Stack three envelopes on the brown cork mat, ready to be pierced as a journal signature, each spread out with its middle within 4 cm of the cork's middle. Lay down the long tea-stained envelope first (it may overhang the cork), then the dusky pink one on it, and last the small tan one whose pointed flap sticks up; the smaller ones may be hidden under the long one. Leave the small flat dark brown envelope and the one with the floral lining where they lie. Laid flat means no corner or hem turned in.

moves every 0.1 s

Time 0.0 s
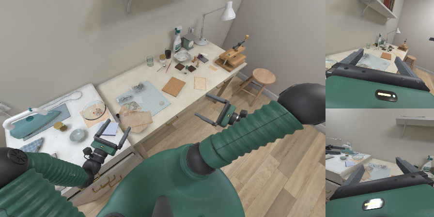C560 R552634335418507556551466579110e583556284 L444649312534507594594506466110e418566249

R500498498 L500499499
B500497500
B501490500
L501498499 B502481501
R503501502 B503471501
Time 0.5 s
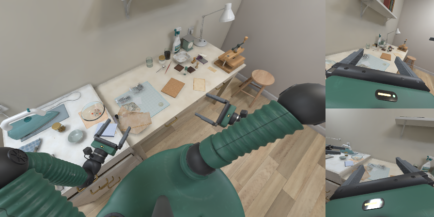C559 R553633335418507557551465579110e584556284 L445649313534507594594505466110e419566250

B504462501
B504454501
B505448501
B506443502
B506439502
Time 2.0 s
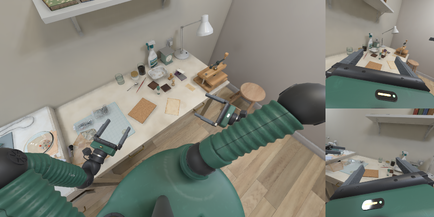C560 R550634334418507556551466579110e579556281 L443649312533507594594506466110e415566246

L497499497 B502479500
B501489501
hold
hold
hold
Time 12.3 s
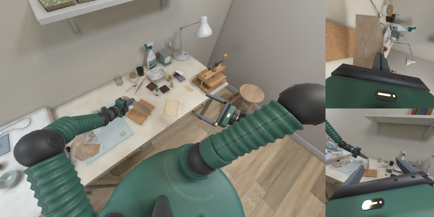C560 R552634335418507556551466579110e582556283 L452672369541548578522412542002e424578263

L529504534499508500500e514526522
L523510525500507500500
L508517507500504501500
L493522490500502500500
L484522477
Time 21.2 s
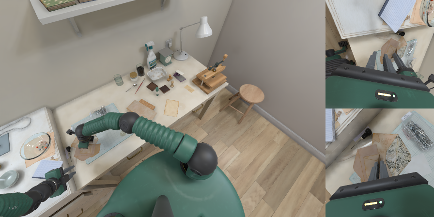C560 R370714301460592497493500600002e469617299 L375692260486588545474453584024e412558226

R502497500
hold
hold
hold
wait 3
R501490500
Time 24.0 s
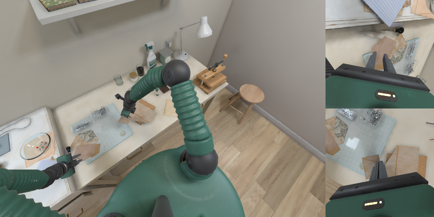C560 R437690346464593509526500596002e515570323 L370705278487588545474453585024e404572238

R545497530499507499500 L497516513
R545498529500507499500 L499513506
R545498529500506499500 L500510501
R545497529500506499500 L500505499
R545497529500507499500e529502504 L501501500
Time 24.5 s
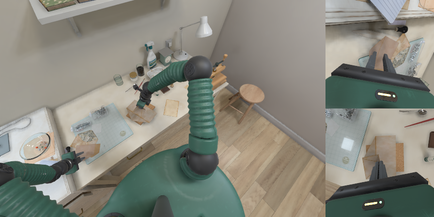C560 R463689364467594513538501592002e534570326 L369713283486588545474453584024e402578242

R545498529500507499500e527503503
R545498529500506499500e528506503
R545497529500506499500
R544497528500507499500
R540497526500506499500
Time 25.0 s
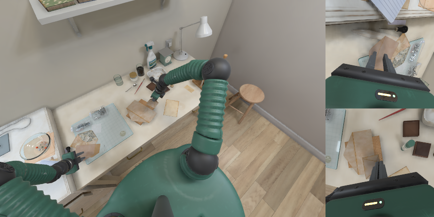C560 R486688380471594516549500587002e550573327 L369713283486588545474453584024e402579242

R535498522500505499500
R525498516500504499500
R515498510
R507498504
hold
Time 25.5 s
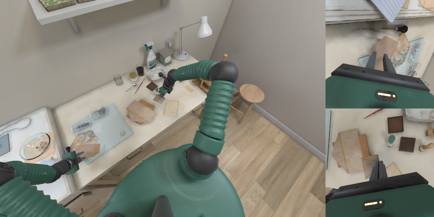C560 R498688388472595517554500584002e556576327 L368713283486588545474453584024e402579242

R500498499
hold
R500499499500501500500
hold
R500498499
L499499498
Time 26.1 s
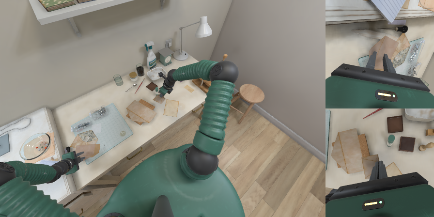C560 R498688388473595518554500584002e556576327 L368713283486588545474453584024e402579242

hold
hold
hold
L499499499
L497500499
L496500499
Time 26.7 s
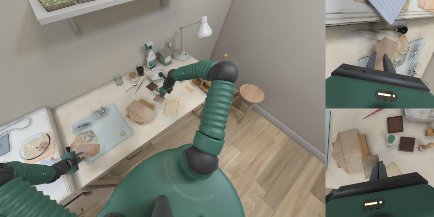C560 R498688388473595518554500584002e556576327 L367713282486588545474453584024e401579242

L498501498
L500502498
L500502499
L500499499
hold
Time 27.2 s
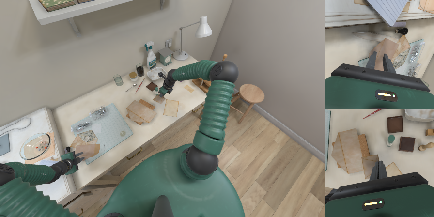C560 R498688388473595518554500584002e556576328 L367714282486588545474453584024e400580242

L500499500
hold
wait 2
L501499499
L502500498
L504500495
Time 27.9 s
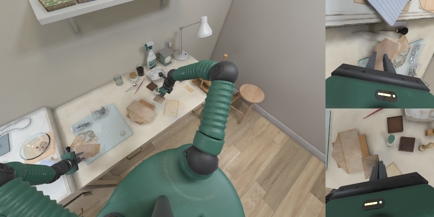C560 R498688388473595518554500584002e556576328 L367714282486588545474453584024e401580242

L507500491
L511500487
L515500484
L515500484
L512499487
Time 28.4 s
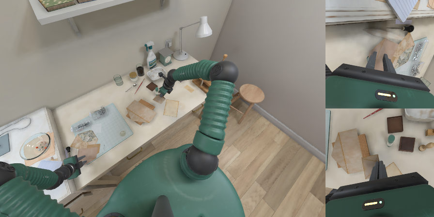C560 R498688388473595518554500584002e556576328 L373714276486588545474453584024e402578243

L507497492
L502494498
L496494503
L492495506
L489498509
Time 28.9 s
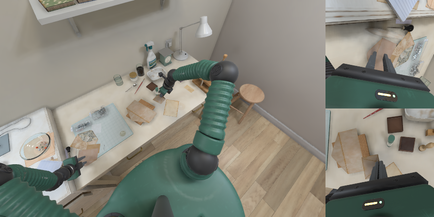C560 R498688388473595518554500584002e556576328 L373712276486588545474453584024e403576242

L488500509
L492503507
L496504503
hold
hold
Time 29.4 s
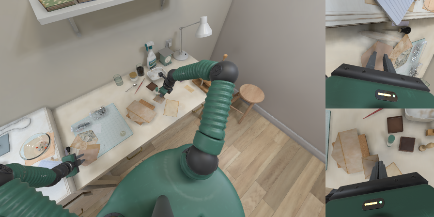C560 R498688388473595518554500584002e556576328 L369714279486588545474453584024e401579241

L500499499
L500499499
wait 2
L500500499
L500501499
L504502497
L510502495
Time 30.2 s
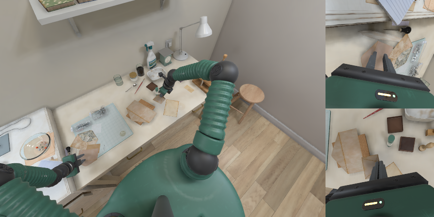C560 R498688388473595518554500584002e556576328 L370714279486588545474453584024e401579242

L517502493
L521502491
L520502490
L516502491
L512503490
